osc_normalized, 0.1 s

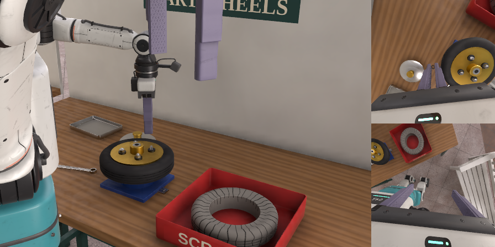R 280 -276 492, 0 0 -100, 0 -100 0, 128. L 476 342 112, 1 0 -100, -41 -91 0, 12. Base. Camera 53 -747 620, 41 82 -39, 90 -44 1

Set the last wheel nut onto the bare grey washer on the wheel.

[0.000, 0.000, 0.000, 0.000, 0.000, 0.000, -1.00, -0.029, -0.086, 0.066, 0.006, 0.002, 0.333, 1.00, 0.000, 0.000, 0.000]
